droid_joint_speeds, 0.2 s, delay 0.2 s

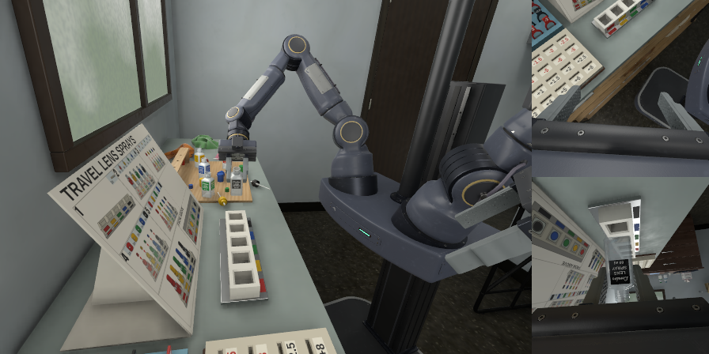R joints 34 30 22 109 39 43 61, 472 -152 130, 26 78 -57, -95 32 1, 33. L joints -37 -13 -67 107 7 70 -97, 336 353 237, 29 -52 -81, -87 -49 0, 110. Torso joints 529. Base. Camera 678 508 410, -38 -85 -37, -92 39 6

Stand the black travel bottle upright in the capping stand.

[0.09, 0.43, 0.07, -0.13, 0.07, 0.05, -0.36, 0.78, 0.01, -0.01, 0.01, 0.00, -0.01, 0.00, 0.00, 0.00, 0.000, 0.000, 0.000, 0.00]
